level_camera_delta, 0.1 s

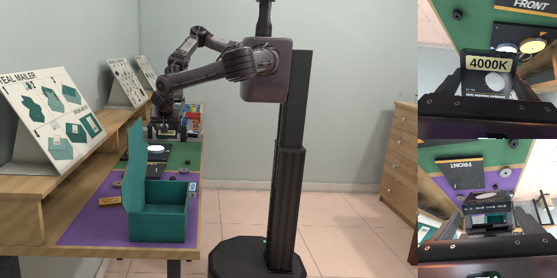R -162 284 1353, 1 75 -67, 100 0 0, 99. L -162 331 1315, 0 67 74, -100 0 0, 88. Base. Camera 504, 1 28 96, 100 -3 0

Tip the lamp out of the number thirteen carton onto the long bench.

R499505496500500500498 L500500500500500500496 B500500500
